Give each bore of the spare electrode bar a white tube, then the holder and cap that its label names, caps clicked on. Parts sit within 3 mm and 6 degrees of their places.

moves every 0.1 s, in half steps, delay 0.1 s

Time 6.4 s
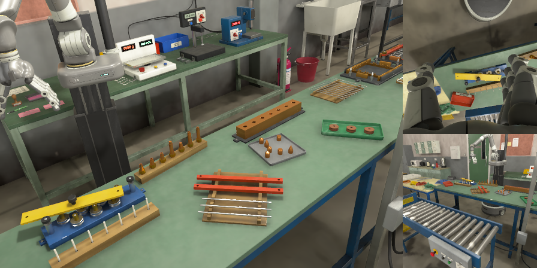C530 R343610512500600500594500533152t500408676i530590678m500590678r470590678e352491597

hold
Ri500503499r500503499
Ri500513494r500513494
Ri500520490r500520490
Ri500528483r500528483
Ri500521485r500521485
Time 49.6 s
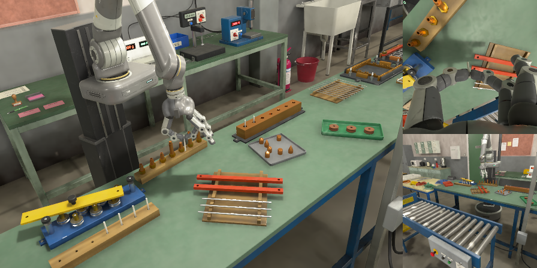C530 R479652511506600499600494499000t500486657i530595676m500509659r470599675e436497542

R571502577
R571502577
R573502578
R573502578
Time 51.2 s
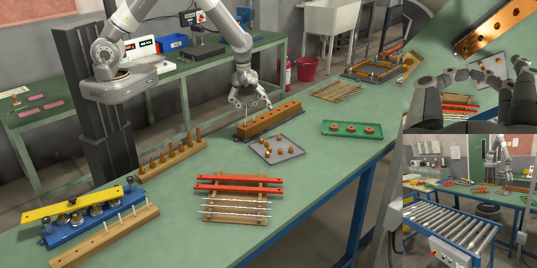C530 R542658579505600500600495499000t500486657i530595676m500509659r470599675e473514578

R570522575
R564528570
R555534561
R538534541
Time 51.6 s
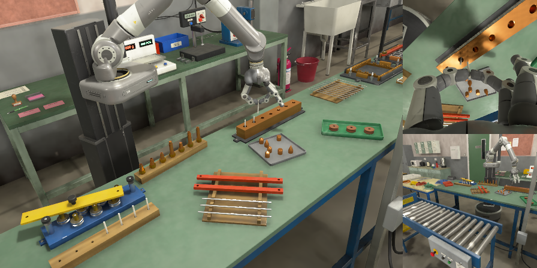C530 R559664597505600500600495499000t500486657i530595676m500509659r470599675e482526588

R521528522
R508514507
hold
hold
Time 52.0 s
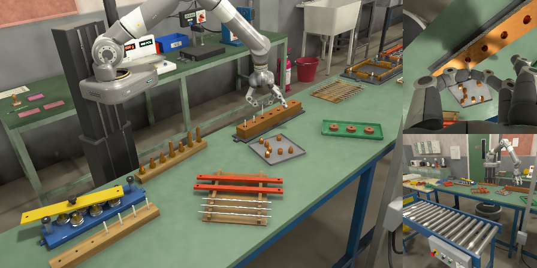C530 R563669602506600500600494499000t500486657i530595676m500509659r470599675e487534591

R500500500
hold
R500506500
R499518498502500499500
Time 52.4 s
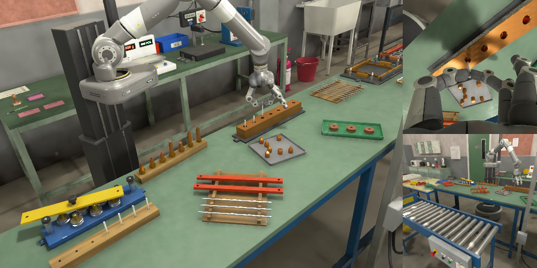C530 R563669602506600500600494499000t500486657i530595676m500509659r470599675e487533591

R499530498503500498500
R500538500
R498538501
R498532501
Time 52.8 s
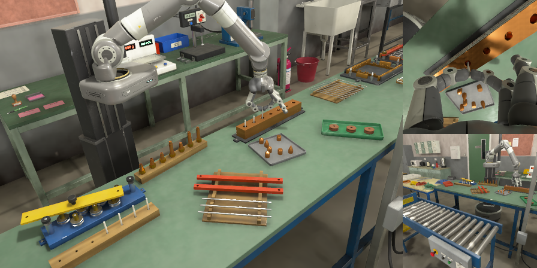C530 R563677602507600501600493499000t500486657i530595676m500509659r470599675e489537590

R500526500
R502520499
R500512500
R498508501
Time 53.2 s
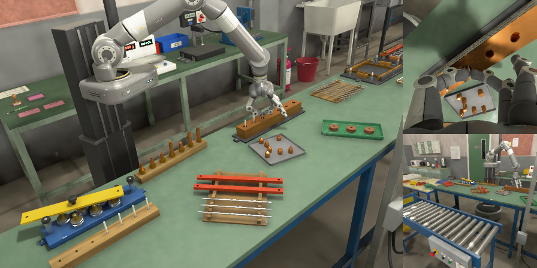C530 R563682602507600501600493499000t500486657i530595676m500509659r470599675e491541591

Rt500502499m500496498r500499500
R499500498t500500501m500499500r500501500
R499496498t500498500m500501500r500501500
R500490500t500497500m500503500
